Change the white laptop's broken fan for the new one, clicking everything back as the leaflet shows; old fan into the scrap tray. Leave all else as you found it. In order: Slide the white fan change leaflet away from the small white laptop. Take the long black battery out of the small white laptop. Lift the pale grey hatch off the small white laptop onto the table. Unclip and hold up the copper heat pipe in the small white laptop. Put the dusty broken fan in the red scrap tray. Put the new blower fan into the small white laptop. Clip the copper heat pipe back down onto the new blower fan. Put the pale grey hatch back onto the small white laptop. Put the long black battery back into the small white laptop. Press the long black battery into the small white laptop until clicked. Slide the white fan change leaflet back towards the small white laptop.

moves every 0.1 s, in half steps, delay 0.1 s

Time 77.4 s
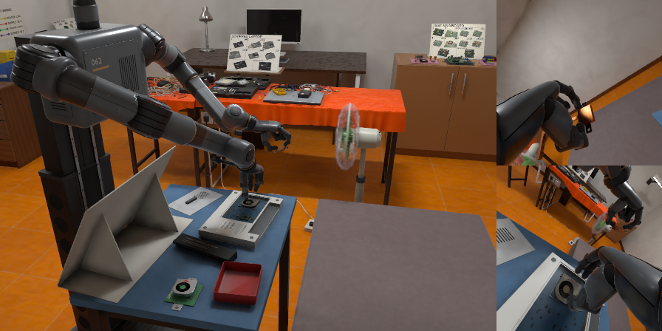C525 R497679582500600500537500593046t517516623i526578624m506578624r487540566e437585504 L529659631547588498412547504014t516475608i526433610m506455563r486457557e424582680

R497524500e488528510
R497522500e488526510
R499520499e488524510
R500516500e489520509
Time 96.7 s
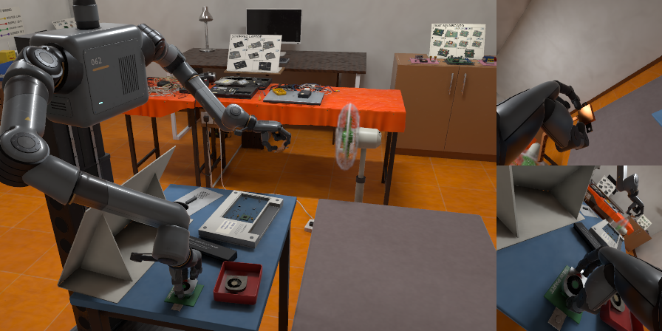C525 R454687474500600499516501599050t516514624i527580625m506580625r487540564e385584446 L529659631547588498412547504014t517475608i526433610m506455563r486457557e424582680

Ri498479496r500500497
hold
Rt505538489r500500497
hold
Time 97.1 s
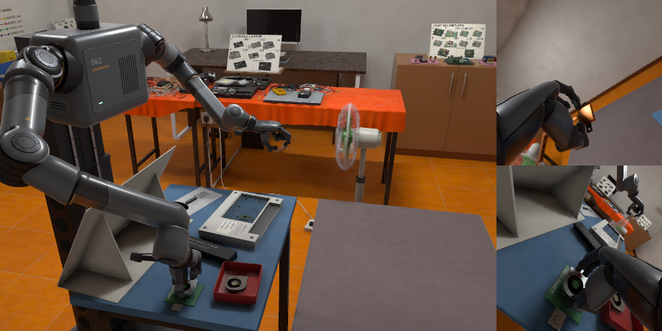C525 R454687474500600500516500599050t515514624i527580625m506580624r487540561e385584446 L529659631547588498412547504014t517475608i526433610m506455563r486457557e424582680

R500496500
R500478500r500501498
R500454503e491470486
R506434517504500498500e488460483
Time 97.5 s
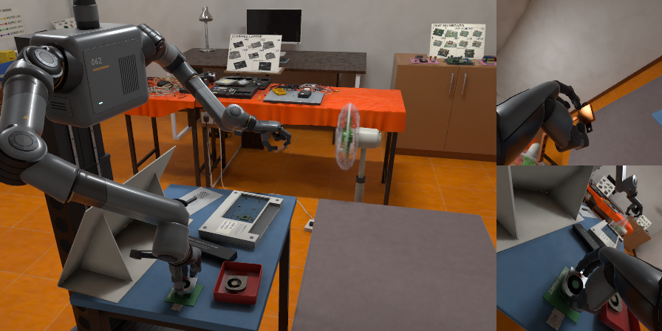C525 R454682474500600499516501599050t516514624i527580625m506580624r487541558e384580444 L529659631547588498412547504014t517475608i526433610m506455563r486457557e424582680

R515428536511502497500r500501499e492468488
R523448563521504498500
R533474582527506495500
R536490594527506495500
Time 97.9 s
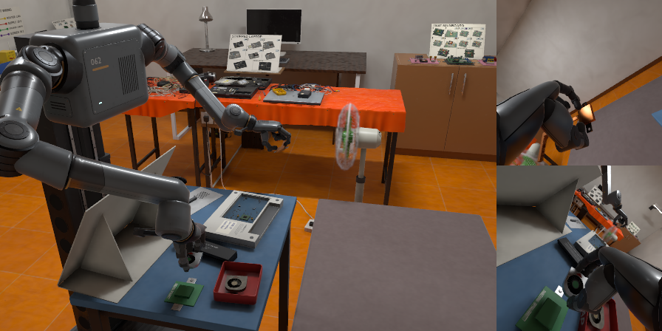C525 R460671487503599513519487597050t516514624i527580625m506580624r487542557e384579444 L529659631547588498412547504014t517475608i526433610m506455563r486457557e424582680

R539494596524506495500e529534519
R539494596520504496500e535530521
R536496596517504497500e533530523
R536498596513506495500e535528524
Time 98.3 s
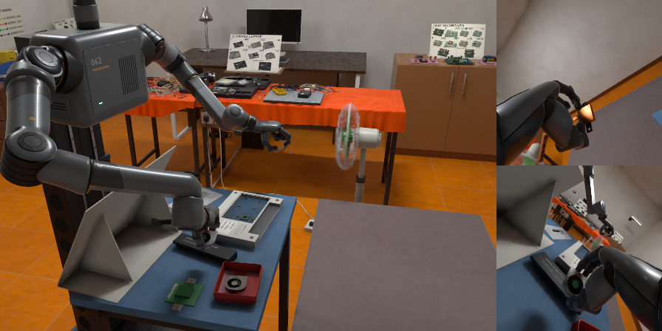C525 R468670509507596528522472593050t516514624i527580625m506580624r487542557e391586448 L529659631547588498412547504014t517475608i526433610m506455563r486457557e424582680

R536498596508506497500e539522526
R537498598504506498500e546518530
R537500598503506500500e551512534
R539498599500506500500e558506538
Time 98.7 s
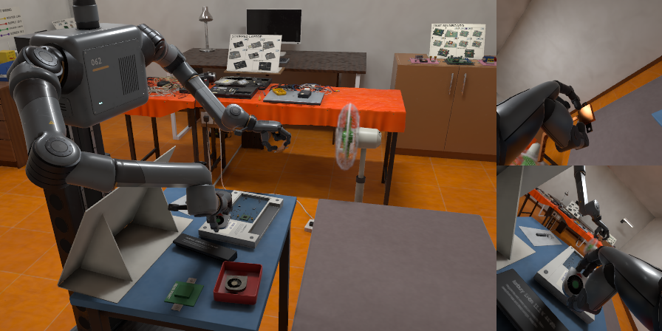C525 R476670528508595531525468591050t516514624i527580625m506580624r487542557e398589453 L529659631547588498412547504014t517475608i526433610m506455563r486457557e424582680

R539500599497506500500e564498540
R537502598496508499500t506538489r500501499e570490546
R537502598494508500500e575482554
R539502599490506502500e584472568
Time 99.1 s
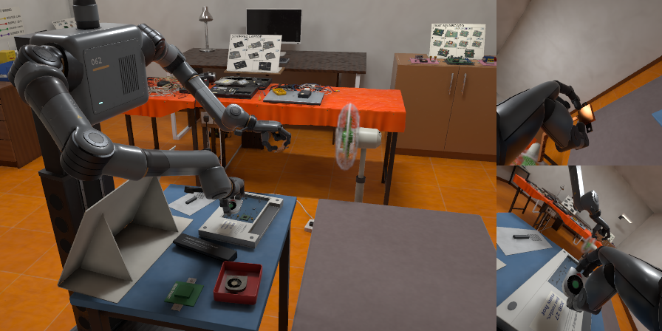C525 R484670549509595529530470590050t517514624i527580625m506580624r486543557e412589462 L529658631547588498412547504014t517475608i526433610m506455563r486457557e424582680

R540504600487506502500e588462582
R540506600485506505500e584458598
R539510599482506505500e573462609
R536524585478506506500e551484616
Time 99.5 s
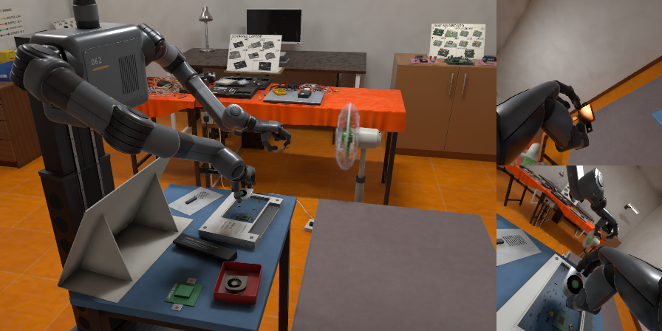C525 R492671571506598519534480592050t517514624i527580625m506580624r486543556e431582480 L529659631546589498412547504014t517475608i526433610m506455563r486457557e424582680

R529538565475504507500
R517540538478504506500e506526585
R508536512483502506500e493532551
R504522498e494522524
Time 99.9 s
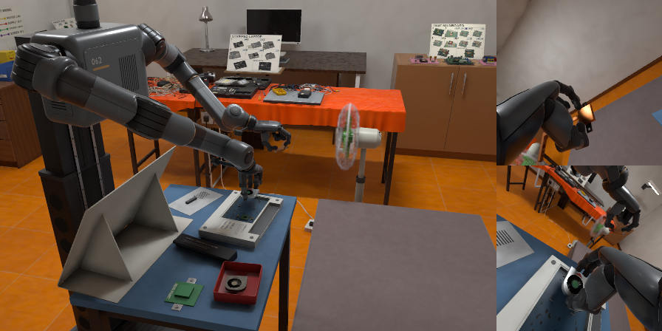C525 R497679583500600503537497593050t517514624i527580625m506580624r486543556e437583502 L529659632546589498412547504014t517475608i526433610m506455563r486457557e424582680

R500508497497500500500e497506506
hold
hold
R500502494499500499500
